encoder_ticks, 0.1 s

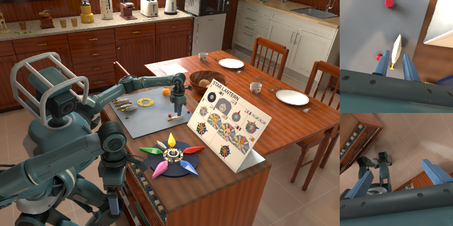R joints 1 133 26 97 -42 105 -157, 330 -349 280, 0 0 -100, 0 -100 0, 110. L joints 95 58 -81 72 -92 104 -141, 519 426 58, 0 0 -100, 41 -91 0, 30. Torso joints 253. Base. Camera 470 -877 911, 0 83 -55, 100 1 2
2064,3559,2345,3150,1568,3244,267,110,3129,2704,1128,2871,1004,3227,444,30,253,0,0,2048

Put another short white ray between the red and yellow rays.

2064,3560,2345,3150,1568,3244,267,110,3125,2705,1127,2874,1003,3222,448,30,253,0,0,2048
